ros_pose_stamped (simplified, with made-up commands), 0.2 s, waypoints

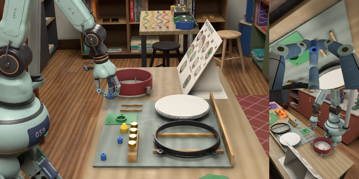R 317 129 935, 14 15 -98, 63 75 21, 12, tips 0 -14 146, 12 6 146, -13 7 147. Base. Camera 938 -1162 1538, -34 86 -38, 93 36 -3
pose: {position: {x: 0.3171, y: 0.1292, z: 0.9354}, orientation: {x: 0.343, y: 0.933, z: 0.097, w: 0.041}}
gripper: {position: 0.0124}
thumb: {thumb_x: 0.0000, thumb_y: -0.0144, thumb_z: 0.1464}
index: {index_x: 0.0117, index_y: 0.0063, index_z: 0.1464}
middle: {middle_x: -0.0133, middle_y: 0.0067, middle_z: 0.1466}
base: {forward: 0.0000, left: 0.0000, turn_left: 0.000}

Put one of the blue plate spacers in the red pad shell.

pose: {position: {x: 0.3699, y: 0.2141, z: 0.9654}, orientation: {x: 0.268, y: 0.940, z: 0.194, w: 0.078}}
gripper: {position: 0.0005}
thumb: {thumb_x: 0.0000, thumb_y: -0.0076, thumb_z: 0.1432}
index: {index_x: 0.0027, index_y: 0.0022, index_z: 0.1416}
middle: {middle_x: -0.0031, middle_y: 0.0011, middle_z: 0.1411}
